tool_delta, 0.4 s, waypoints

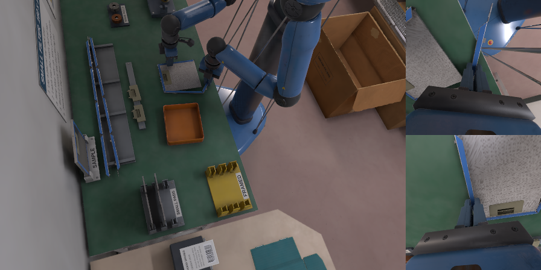R -28 1064 844, 0 100 0, 25 0 -97, 9. L 149 1068 756, -1 100 -1, 92 0 -38, 9. Base. Camera 1082, 11 90 41, 99 -12 0

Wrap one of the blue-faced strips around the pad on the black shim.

R500500501499501501491 L523475501500501479491 B500500500
